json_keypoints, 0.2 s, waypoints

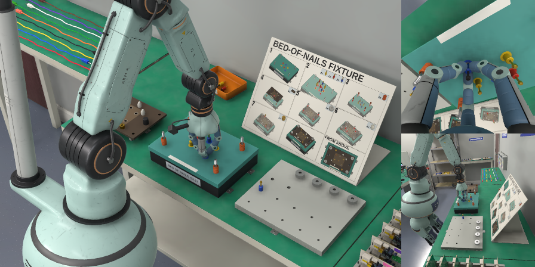R 331 -29 879, 1 0 -100, 84 54 0, 5, tips 0 -10 146, 9 5 146, -10 5 147. Base. Camera -673 -949 2081, 56 52 -64, 65 -76 -5
{"arm": {"points": [330.1, -29.3, 999.5, 320.3, -36.2, 879.4, 341.5, -22.7, 879.5], "thumb": [0.0, -10.3, 146.0], "index": [8.9, 5.2, 146.1], "middle": [-9.6, 5.5, 146.6]}, "base": [0.0, 0.0, 0.000]}

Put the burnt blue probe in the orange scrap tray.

{"arm": {"points": [329.8, -29.2, 1003.5, 308.1, -43.8, 883.3, 353.1, -15.0, 883.6], "thumb": [0.0, 15.7, 128.9], "index": [-22.2, -12.1, 118.5], "middle": [23.0, -13.8, 117.0]}, "base": [-0.7, 0.1, 0.000]}
